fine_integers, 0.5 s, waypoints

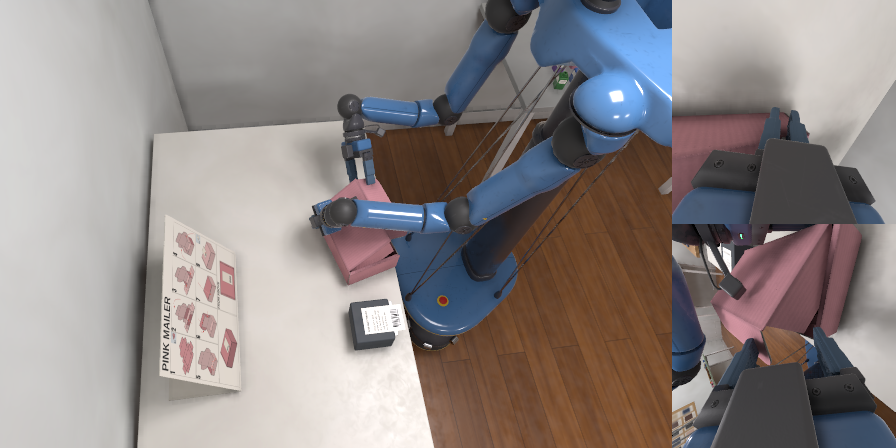R 452 -60 934, -7 75 -66, 38 -59 -71, 80. L 607 16 850, 25 -42 -88, 21 -86 47, 14. Base. Camera 761 772 2180, -14 -48 -87, -98 19 5
45154,-5993,93359,-22447,-4853,-1242,8043,60717,1642,85003,26390,3634,2691,1448,0,0,0

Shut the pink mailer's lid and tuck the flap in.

46116,-5680,91033,-21102,-8883,-6941,8022,60685,1627,85034,26390,3632,2702,1448,7,4,0
